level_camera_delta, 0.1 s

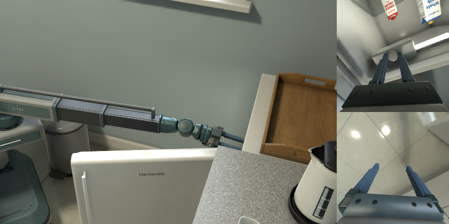R -471 1332 649, 0 100 0, 89 0 46, 80. L 326 1116 1144, 94 9 -32, 33 -31 89, 29. Camera 1888, 2 64 77, 100 -3 0

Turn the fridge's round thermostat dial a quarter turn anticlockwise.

R500501500500500500500 L501499501500499499510
